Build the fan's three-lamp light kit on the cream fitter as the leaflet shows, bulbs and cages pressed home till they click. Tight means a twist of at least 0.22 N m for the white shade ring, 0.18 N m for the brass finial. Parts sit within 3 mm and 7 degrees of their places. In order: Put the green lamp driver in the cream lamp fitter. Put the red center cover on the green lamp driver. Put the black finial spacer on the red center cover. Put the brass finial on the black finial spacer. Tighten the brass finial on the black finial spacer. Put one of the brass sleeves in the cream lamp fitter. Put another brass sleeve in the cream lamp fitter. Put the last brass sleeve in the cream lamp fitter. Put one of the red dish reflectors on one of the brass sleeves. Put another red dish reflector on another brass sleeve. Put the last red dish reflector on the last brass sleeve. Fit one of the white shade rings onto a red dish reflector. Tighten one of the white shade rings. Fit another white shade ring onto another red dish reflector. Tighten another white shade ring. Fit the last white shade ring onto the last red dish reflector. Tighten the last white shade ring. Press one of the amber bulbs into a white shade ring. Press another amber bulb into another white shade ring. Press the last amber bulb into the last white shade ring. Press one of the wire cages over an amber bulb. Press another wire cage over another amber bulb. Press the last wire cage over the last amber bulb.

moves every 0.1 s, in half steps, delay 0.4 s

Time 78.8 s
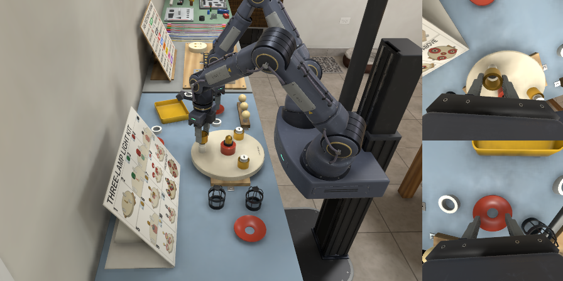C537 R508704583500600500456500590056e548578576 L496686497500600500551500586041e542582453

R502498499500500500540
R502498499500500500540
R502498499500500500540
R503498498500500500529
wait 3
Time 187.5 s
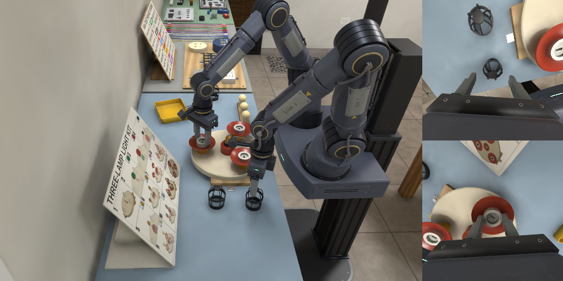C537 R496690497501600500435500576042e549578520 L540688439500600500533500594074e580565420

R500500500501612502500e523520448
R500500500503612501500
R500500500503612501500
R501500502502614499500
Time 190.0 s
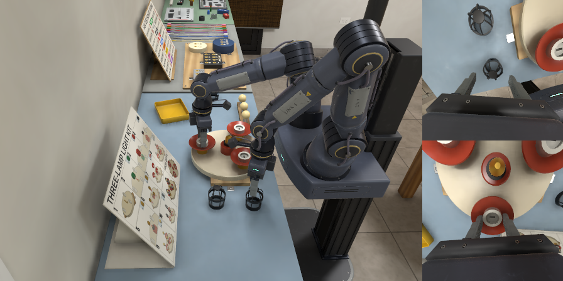C537 R496690497500600500520500402052e566599482 L540688439500600500533500594074e580565420

R530464562500476500500
R544482593500464500500e509452535
R549494604500462500500e505452540
R551502608500460500500e497452546
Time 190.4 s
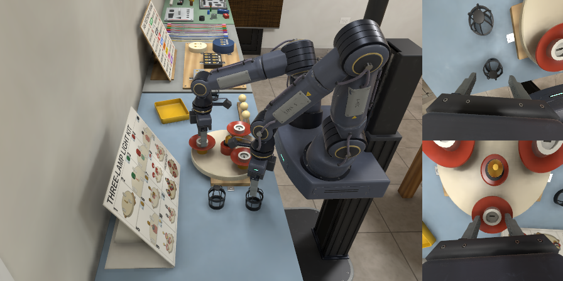C537 R496687497500600500518500402055e567598482 L540688439500600500533500594074e580565420

R551504608500460500500e491452554
R552504605500462500500e489454558
R551506603500462500500
R551506608502460499500
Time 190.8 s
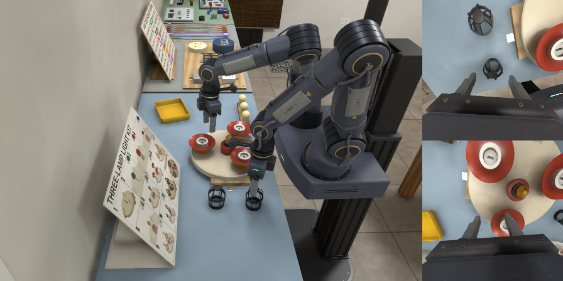C537 R502682510500600500535500406055e569588489 L540688439500600500533500594074e580565420

R550506606502460499500
R551504608502460499500
R551504608500460500500
R549506604500462500500
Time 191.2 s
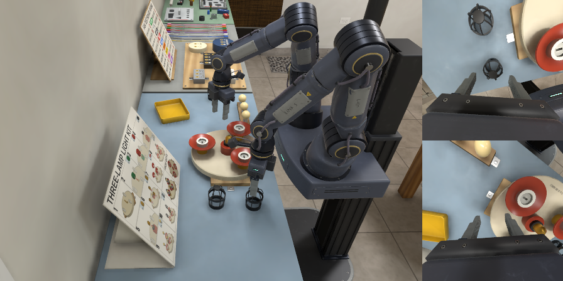C537 R514683534499600499563500422055e567578502 L540688439500600500533500594074e580565420

R550506606501462502500
R548506603503462501500
R548506603502460499500
R542510590502460499500
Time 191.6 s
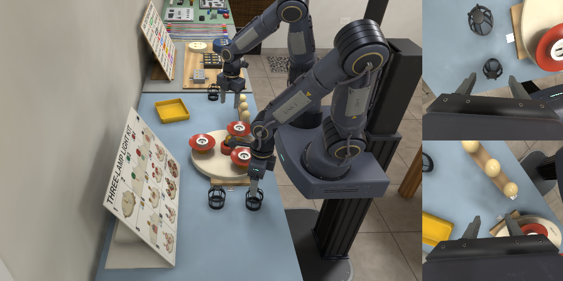C537 R525685556500600499582500443055e564569520 L540688439500600500533500594074e580565420

R537512579502460499500
R528514556502462499500
R518516536500460500500
R511512519501470502500
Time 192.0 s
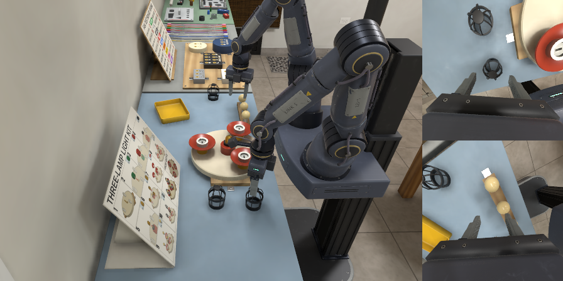C537 R535686578500600499595500468055e563564542 L540688439500600500533500594074e580565420

R506504508501486502500
R503500501
hold
hold
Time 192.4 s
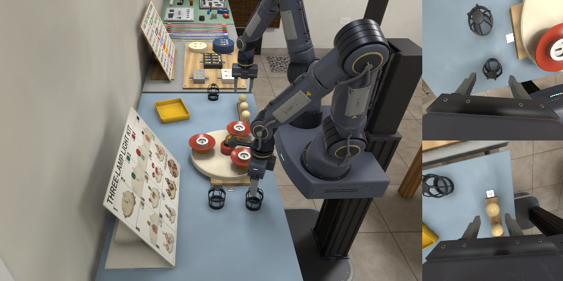C537 R541690590500600499600500497055e564564557 L540688439500600500533500594074e580565420

R502514499
R502530499
R500542500499500498500
R501544502
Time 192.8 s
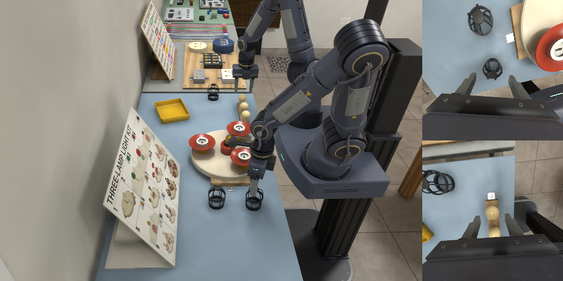C537 R541690591500600500600500503055e565564559 L540688439500600500533500594074e580565420

R503532501
R503518501501500502500
R502504499
hold
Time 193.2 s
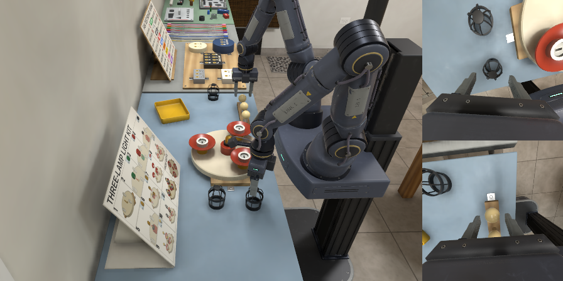C537 R541696591500600500600500503055e559567562 L540688439500600500533500594074e580565420

hold
hold
R500500500500500500470
hold
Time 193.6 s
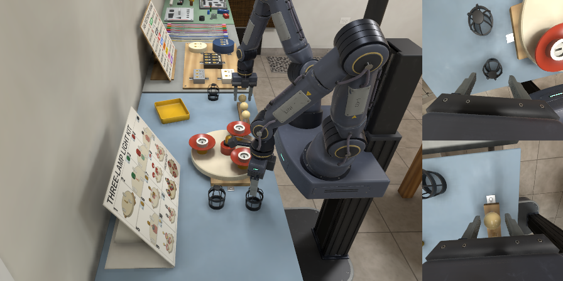C537 R541701591500600500600500503055e555570565 L540688439500600500533500594074e580565420

hold
R503498501
hold
hold
R502490499
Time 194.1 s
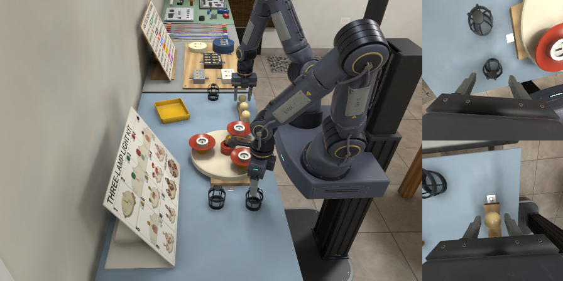C537 R541701591500600500600500503053e555570565 L540688439500600500533500594074e580565420

R502476499
R502456499
R501436497
R494424485500492500500
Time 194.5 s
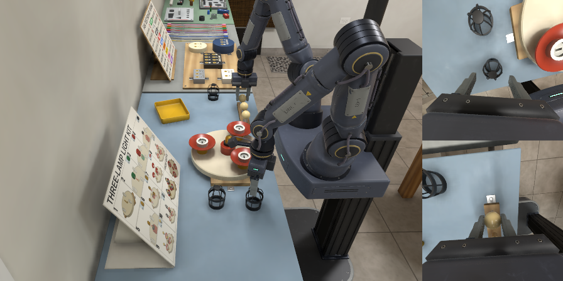C537 R541701591500600500600500503035e555570565 L540688439500600500533500594074e580565420

R486422466500478500500
R477428445502466499500e575476461
R468444428502460499500e556484465
R459462412500458500500e531492464
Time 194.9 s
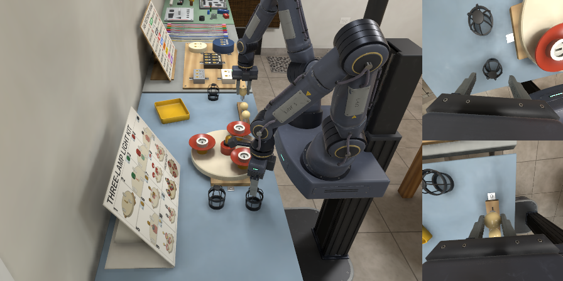C537 R541690591500600500600500503035e563565560 L540688439500600500533500594074e580565420

R456482404500460500500e509500463
R457492401500460500500e495502465
R456496404498460501500e486504466
R455498402497460499500e482506466
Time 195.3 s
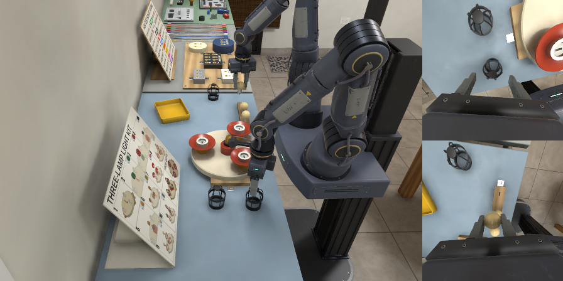C537 R535677578500600501596500527035e578560551 L540688439500600500533500594074e580565420

R457500401497458499500e478510464
R455498402498460501500
R454498401498458501500
R455498402498460501500
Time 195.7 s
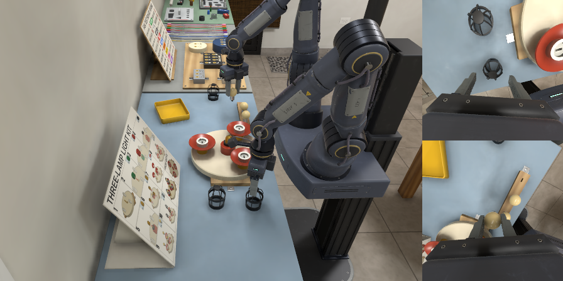C537 R525675558500600501584499554035e577560543 L540688439500600500533500594074e580565420

R454498401498460501500
R456498399498460501500
R455498402498458501500
R458500406498460501500
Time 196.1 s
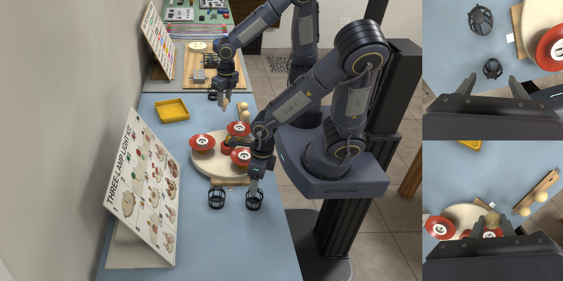C537 R516675538501600501565499576035e573562534 L540688439500600500533500594074e580565420

R458502410498460501500
R462504415500460500500
R467506430500460500500
R477510448498460501500
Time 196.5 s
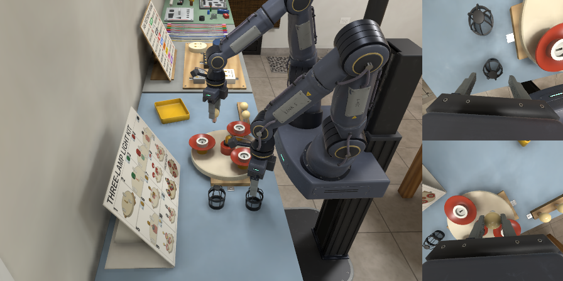C537 R506675517500600501540499592035e567566525 L540688439500600500533500594074e580565420

R485512467498460501500e479516487
R492512481498450501500e483510500
R498506494500426500500e481502518
R501500502500406500500
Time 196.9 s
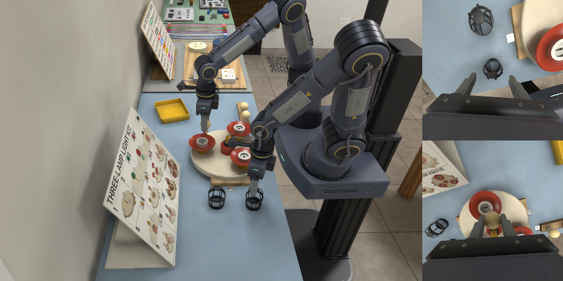C537 R498677500500600501512499599035e560572518 L540688439500600500533500594074e580565420

R502498503500398500500
R501498502500396500500
R501498502500398500500
R501498502500396500500e483502531
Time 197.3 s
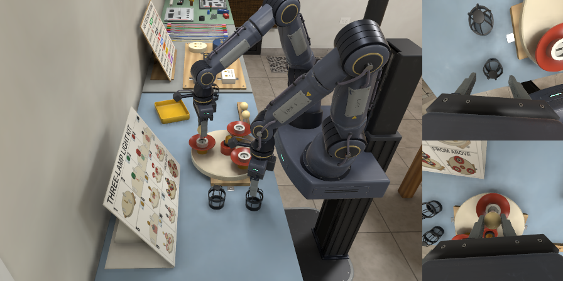C537 R496679497500600501467499595035e556574518 L540688439500600500533500594074e580565420

R501500502500394500500
R503500501500410500500
R503498501500450500500
hold
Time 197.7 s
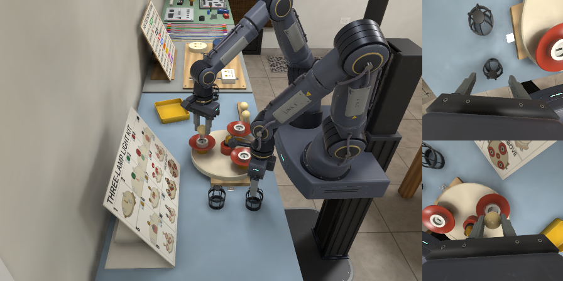C537 R496679497500600500412499547035e552573527 L540688439500600500533500594074e580565420

hold
R502502503500500500500
R501508504
R501512504
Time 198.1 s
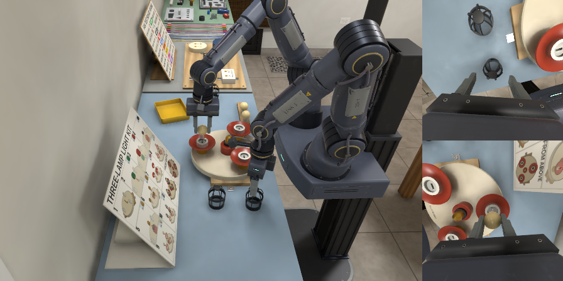C537 R496679497500600500400500497035e549573532 L540688439500600500533500594074e580565420

R501514502
R503512501
R503508501
R501506502
R501506502
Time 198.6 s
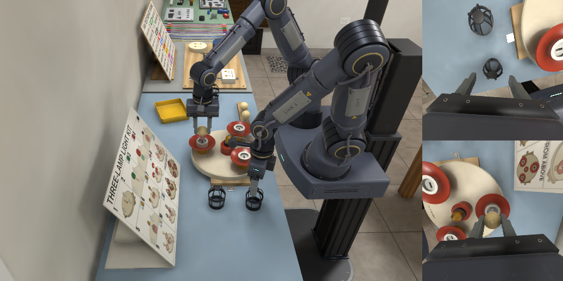C537 R496680497500600501400500497035e548574532 L540688439500600500533500594074e580565420

hold
hold
hold
R501508502
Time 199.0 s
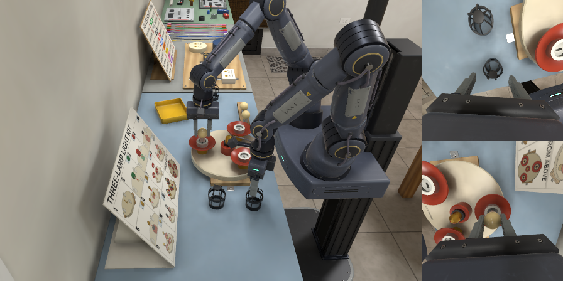C537 R496683497500600501400500497035e547575531 L540688439500600500533500594074e580565420

R501516502
R501520502
R501520502
hold
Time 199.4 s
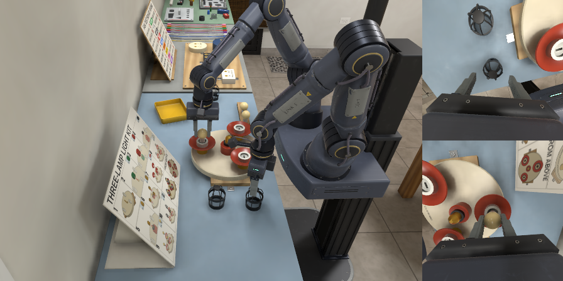C537 R496683497500600501400500497035e547575531 L540688439500600500533500594074e580565420

hold
R501510502
R501502502
R501498502
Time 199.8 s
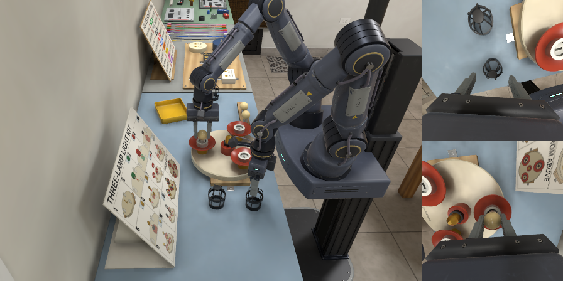C537 R496685497500600500400500497035e546576530 L540688439500600500533500594074e580565420

R501494502
hold
hold
R501496502
R501500502
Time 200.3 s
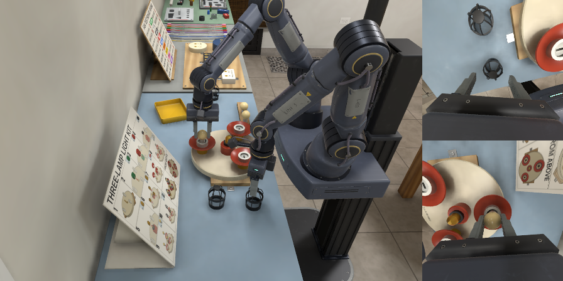C537 R496685497500600500400500497035e546576531 L540688439500600500533500594074e580565420

hold
hold
R501500502500500500519
hold
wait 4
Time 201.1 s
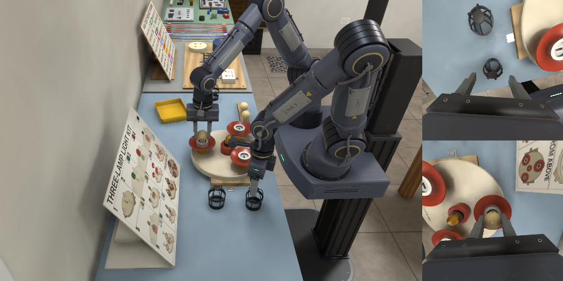C537 R496685497500600501400500497035e546576531 L540688439500600500533500594074e580565420

R503486501
R503466501
R507442507
R515424519
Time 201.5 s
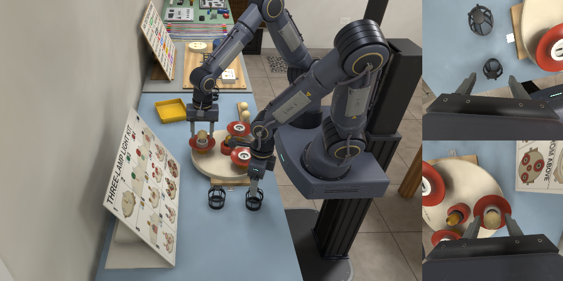C537 R496685497500600501400500497054e546576531 L540688439500600500533500594074e580565420

R531430539
R551462564e552464552
R562494581e550470556
R563514583e544476555
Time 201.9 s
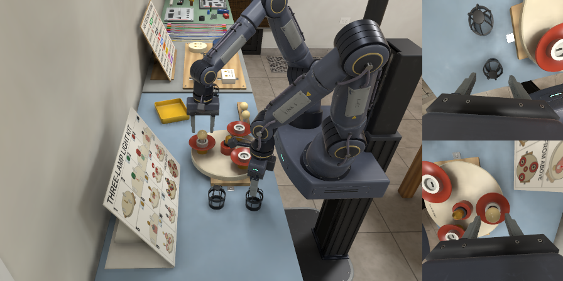C537 R497676498500600500400500497054e549573533 L540688439500600500533500594074e580565420

R565524584e540482555
R566528583500498500500e538486552
R566530583
R565530582
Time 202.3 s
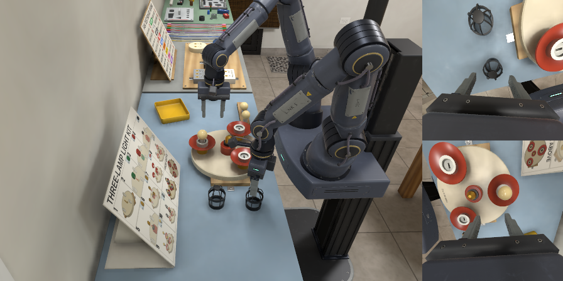C537 R507670511499600500400499497054e560566544 L540688439500600500533500594074e580565420

R565530584
R563530583
R562532581
R561532575
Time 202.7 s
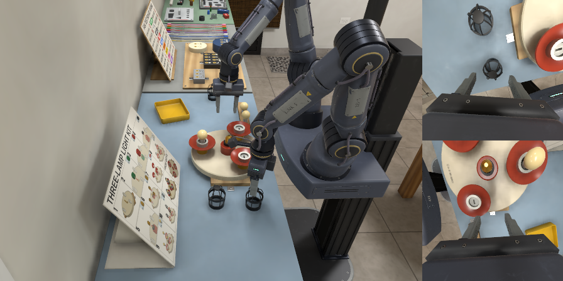C537 R520676528499600500400499496054e568562555 L540688439500600500533500594074e580565420

R554530565
R543528553
R531526539
R521522524
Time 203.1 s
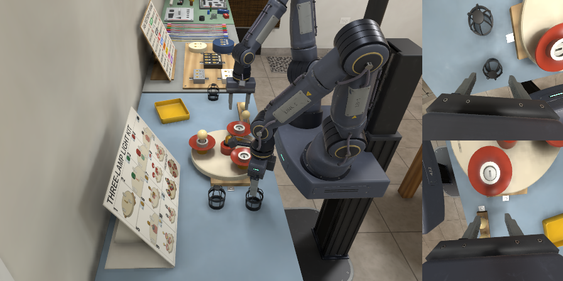C537 R533683545499600500400499496054e576562565 L540688439500600500533500594074e580565420

R512514514
hold
hold
R502500499
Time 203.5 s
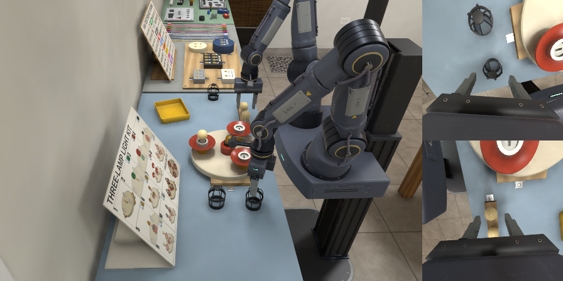C537 R541689555499600500400499496054e578562569 L540688439500600500533500594074e580565420

hold
hold
R501512502499500498500
R501528502
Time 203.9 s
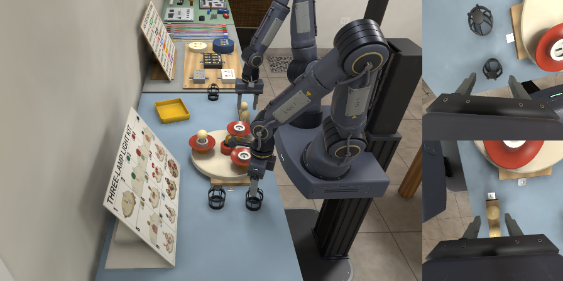C537 R542690556500600500400500497054e577562569 L540688439500600500533500594074e580565420

R500542500
R502546499
R503532501
R503516501
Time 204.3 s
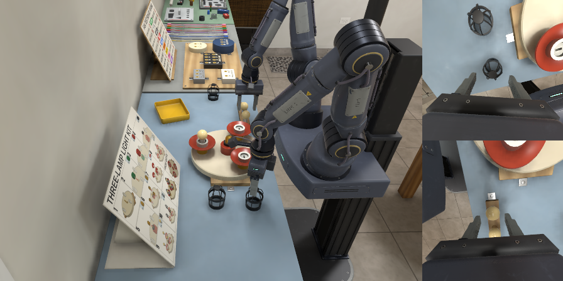C537 R542692556500600500400500496054e575563568 L540688439500600500533500594074e580565420

hold
R500502500
R500500500
hold
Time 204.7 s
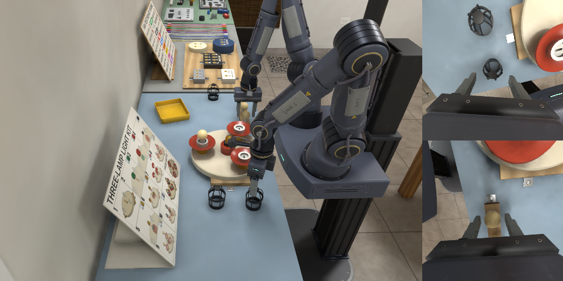C537 R542700556501600500400501497054e562566564 L540688439500600500533500594074e580565420

R503498501500500500471
hold
hold
hold
